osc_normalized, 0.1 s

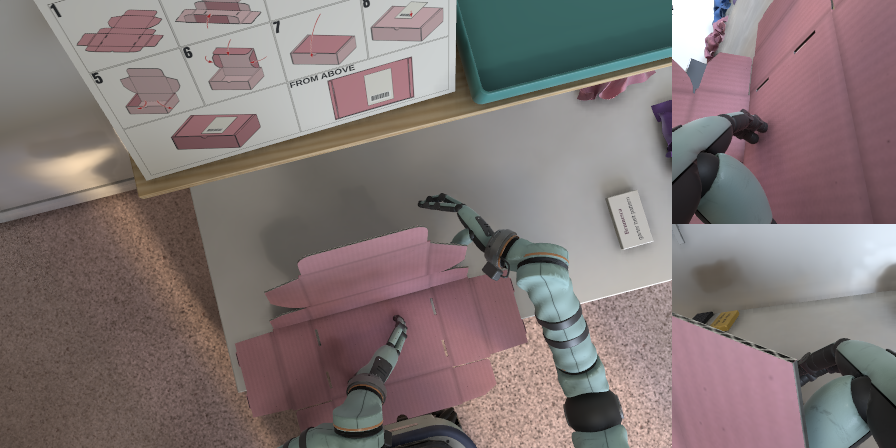R 695 -126 91, 4 83 -56, 98 -13 -13, 81, tips 8 -15 101, 18 88 105, 3 90 105. L 513 14 -2, 23 15 -96, -60 80 -1, 81, tips 13 31 89, 19 -110 90, 3 -110 90. Base. Camera 647 51 1184, 9 -2 -100, -25 -97 0

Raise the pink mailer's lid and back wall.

[0.028, -0.074, -0.025, -0.044, -0.013, 0.059, -1.00, 0.010, 0.007, 0.003, 0.000, 0.000, 0.000, 0.000, 0.000, 0.000, 0.000, 0.000, 0.000, 0.000, 0.000, 0.000, -1.00, 0.000, 0.000, 0.000, 0.000, 0.000, 0.000, 0.000, 0.000, 0.000, 0.000, 0.000, 0.000]
